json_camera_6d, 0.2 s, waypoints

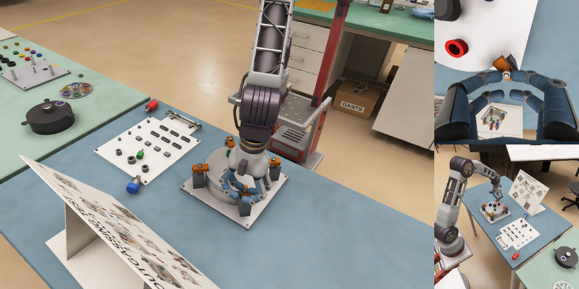R 64 129 741, -9 83 55, 89 32 -33, 10, tips 18 -13 130, 18 13 131, -18 12 131, -18 -12 131. Base. Camera 665, 2 -77 -64
{"arm": {"position": [0.064, 0.129, 0.741], "rotation": [0.452, -0.460, 0.764, 0.887, 0.319, -0.333], "gripper": 0.010, "thumb": [0.018, -0.013, 0.130], "index": [0.018, 0.013, 0.131], "middle": [-0.018, 0.012, 0.131], "ring": [-0.018, -0.012, 0.131]}, "base": [0.000, 0.000, 0.000]}

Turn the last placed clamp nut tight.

{"arm": {"position": [0.072, 0.131, 0.740], "rotation": [0.017, -0.538, 0.843, 0.999, 0.033, 0.001], "gripper": 0.013, "thumb": [0.018, -0.015, 0.130], "index": [0.018, 0.015, 0.131], "middle": [-0.018, 0.007, 0.131], "ring": [-0.018, -0.007, 0.131]}, "base": [0.000, 0.000, 0.000]}
